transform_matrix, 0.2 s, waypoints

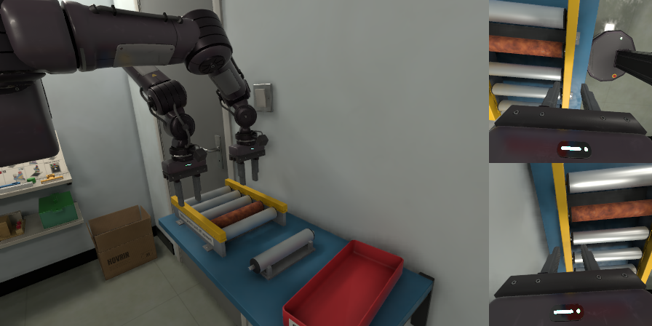R 611 -110 112, 0 0 -100, -99 13 0, 40. L 401 -80 112, 0 0 -100, -99 13 0, 40. Base. Camera 45 -689 423, 66 69 -30, 71 -70 -7
right matrix: -0.129 -0.992 -0.003 0.611 -0.992 0.129 0.003 -0.110 -0.002 0.004 -1.000 0.112; gripper: 0.040
left matrix: -0.132 -0.991 0.001 0.401 -0.991 0.132 -0.002 -0.080 0.001 -0.001 -1.000 0.112; gripper: 0.040
base: 0.000 0.000 0.000

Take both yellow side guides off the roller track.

right matrix: -0.129 -0.992 -0.004 0.612 -0.992 0.129 0.002 -0.110 -0.002 0.004 -1.000 0.109
left matrix: -0.131 -0.991 0.000 0.402 -0.991 0.131 -0.001 -0.081 0.001 0.000 -1.000 0.109
